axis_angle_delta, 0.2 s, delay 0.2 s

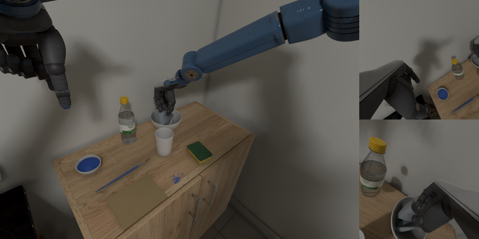R 935 -361 898, 1 0 -100, 100 0 1, 27, tips 21 42 177, 30 90 178, 6 90 178, -18 91 173, -39 94 155. L 831 43 1157, 0 0 -100, -100 0 0, 53, tips 22 -15 177, 21 -117 178, 9 -62 106, -14 -57 94, -30 -55 85. Camera 369 98 1362, 58 -57 -58, -67 -74 6

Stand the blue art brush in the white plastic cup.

right position: -0.1 0.0 5.6; gripper: 4.8; thumb: 0.0 -1.2 0.0; index: 0.0 1.3 0.0; middle: 0.0 1.3 0.0; ring: 0.0 1.3 0.0; little: 0.0 1.3 0.0
left position: -0.8 -1.8 -5.3; rotation: -0.02 -0.04 1.00 0.6; gripper: 3.7; thumb: 0.0 -1.2 -1.3; index: 0.1 1.2 -1.6; middle: 0.0 0.0 0.1; ring: 0.0 0.0 0.0; little: 0.0 0.0 0.0
